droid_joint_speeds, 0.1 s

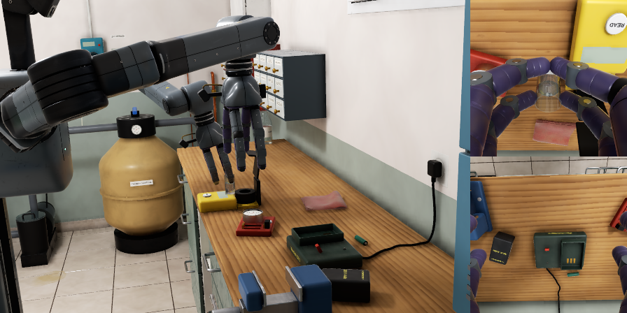R joints 128 66 -114 101 -74 98 123, 547 -286 292, 0 0 -100, 0 100 0, 151, tips 22 -87 176, 22 87 176, -22 87 176, -22 -87 176. L joints 105 57 -110 132 79 -75 -16, 557 139 122, 22 -1 -97, 4 100 0, 0, tips 22 10 173, 22 -8 171, -22 -22 176, -22 23 176. Torso joints 649. Camera 322 -1485 578, 16 96 -23, 98 -18 -5

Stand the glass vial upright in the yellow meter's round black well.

[0.00, 0.00, 0.00, 0.00, 0.00, 0.00, 0.01, 0.00, 0.000, 0.000, 0.000, 0.000, 0.000, 0.000, 0.000, 0.000, 0.000, 0.000, 0.000, 0.000, -0.07, 0.29, -0.01, -0.19, -0.03, 0.06, -0.46, 1.00, 0.000, 0.000, 0.000, 0.000, 0.009, -0.004, 0.000, 0.000, 0.000, 0.000, 0.000, 0.000, 0.000]
